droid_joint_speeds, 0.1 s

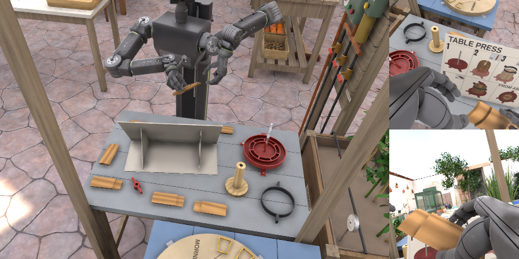R joints 72 6 -83 120 -8 -73 130, 427 211 1040, 31 87 -37, 88 -12 46, 45, tips 13 9 105, 20 67 105, 5 66 105, -8 35 47, -18 35 43. L joints 21 131 -5 121 132 -59 95, 400 307 1111, 19 -70 -69, -48 -68 56, 29, tips 13 -19 105, 20 -60 106, 5 -60 105, -8 -34 55, -18 -32 50. Torso joints 623. Base. Camera 1407 707 1837, -66 -29 -69, -43 90 3

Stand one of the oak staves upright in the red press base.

[0.00, 0.00, 0.00, 0.01, 0.00, 0.00, 0.00, 0.63, 0.000, 0.000, 0.000, 0.000, 0.000, 0.000, 0.000, 0.000, 0.000, 0.000, 0.000, 0.000, 0.000, 0.000, 0.000, -0.02, -0.03, 0.04, 0.01, -0.03, -0.01, 0.05, 0.64, 0.000, 0.000, 0.000, 0.000, 0.000, 0.000, 0.000, 0.000, 0.000, 0.000, 0.000, 0.000, 0.000, 0.000, 0.000, 0.000, 0.000, 0.000, 0.00]
